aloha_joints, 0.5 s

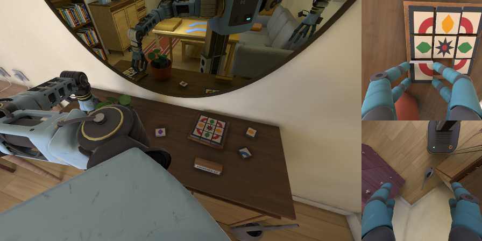R joints -12 113 19 127 -69 81 132, 363 -303 231, 0 0 -100, 0 100 0, 112, tips 19 -66 131, 19 66 131, -19 66 131, -19 -66 131. L joints 96 145 -108 86 -98 73 1, -10 697 53, -3 7 -100, 54 84 4, 42, tips 19 29 131, 19 -30 131, -19 -29 131, -19 29 131. Torso joints 803. Base. Head 58 50. Camera 92 66 589, 34 54 -77, 85 -53 0
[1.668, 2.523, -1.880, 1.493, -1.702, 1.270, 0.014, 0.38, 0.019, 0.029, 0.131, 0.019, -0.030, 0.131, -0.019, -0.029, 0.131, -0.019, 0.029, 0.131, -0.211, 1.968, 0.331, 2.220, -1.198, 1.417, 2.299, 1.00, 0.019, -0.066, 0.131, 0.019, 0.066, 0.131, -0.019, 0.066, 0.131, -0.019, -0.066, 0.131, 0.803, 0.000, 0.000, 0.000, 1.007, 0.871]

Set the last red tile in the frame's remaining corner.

[1.630, 2.500, -1.921, 1.478, -1.662, 1.210, 0.017, 0.24, 0.019, 0.018, 0.129, 0.019, -0.013, 0.127, -0.019, -0.013, 0.127, -0.019, 0.013, 0.127, -0.206, 1.970, 0.336, 2.216, -1.189, 1.425, 2.297, 1.00, 0.019, -0.066, 0.131, 0.019, 0.066, 0.131, -0.019, 0.066, 0.131, -0.019, -0.066, 0.131, 0.799, 0.000, 0.000, 0.000, 1.004, 0.871]
